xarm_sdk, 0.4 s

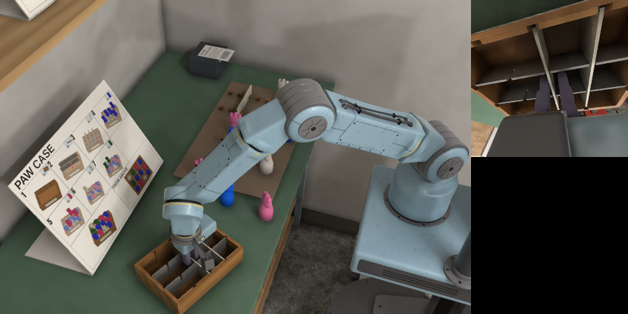R 550 340 848, 0 0 -100, -40 -92 0, 13. Base. Camera 202 998 1866, 24 -69 -68, -94 -34 1
arm.set_servo_cartesian([550.2, 340.3, 848.5, 179.9, 0.0, -23.4])
arm.set_gripper_position(153)
base.move(0.0, 0.0, 0.0)

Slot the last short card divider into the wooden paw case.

arm.set_servo_cartesian([551.5, 334.4, 888.8, 179.8, -0.1, -24.2])
base.move(0.0, 0.2, 0.0)
